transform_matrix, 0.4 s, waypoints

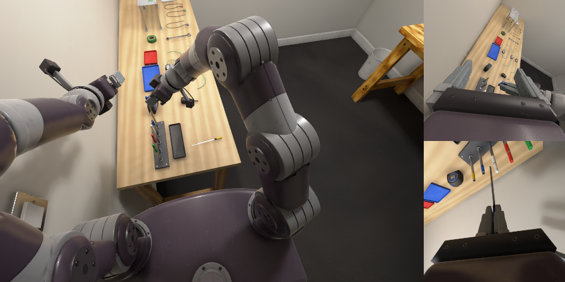R 512 95 285, 24 64 -73, -90 43 7, 7. L 473 195 416, 86 1 -51, 18 -94 29, 94. Camera 6 -13 825, 48 -11 -87, -22 -98 0
right matrix: -0.360 -0.901 0.243 0.512 -0.640 0.428 0.638 0.095 -0.679 0.074 -0.730 0.285; gripper: 0.007
left matrix: 0.480 0.179 0.859 0.473 0.341 -0.940 0.005 0.195 0.808 0.291 -0.512 0.416; gripper: 0.094

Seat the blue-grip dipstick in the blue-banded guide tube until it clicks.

right matrix: -0.240 -0.937 0.252 0.520 -0.682 0.348 0.643 0.114 -0.691 -0.018 -0.723 0.281; gripper: 0.005
left matrix: 0.480 0.178 0.859 0.473 0.340 -0.940 0.005 0.195 0.809 0.290 -0.512 0.416
